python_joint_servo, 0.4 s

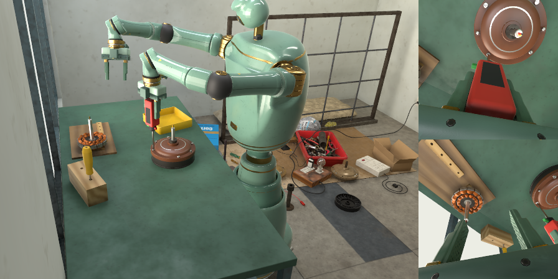R joints 106 40 -84 70 137 -105 1, 606 -237 277, 15 32 -94, -89 45 1, 63. L joints 103 11 -87 75 132 -116 126, 532 31 212, 2 0 -100, -40 92 -1, 42. Torso joints 330. Base. Camera 931 1362 842, -39 -79 -47, -91 42 4
right.servo_j([1.856, 0.698, -1.465, 1.217, 2.394, -1.827, 0.022])
right.gripper.move(0.063)
left.servo_j([1.798, 0.199, -1.524, 1.302, 2.313, -2.031, 2.201])
left.gripper.move(0.042)
torso.move(0.330)
base.move(0.000, 0.000, 0.000)

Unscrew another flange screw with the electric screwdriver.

right.servo_j([1.856, 0.695, -1.465, 1.212, 2.394, -1.828, 0.021])
left.servo_j([1.788, 0.198, -1.526, 1.303, 2.302, -2.024, 2.198])
left.gripper.move(0.032)
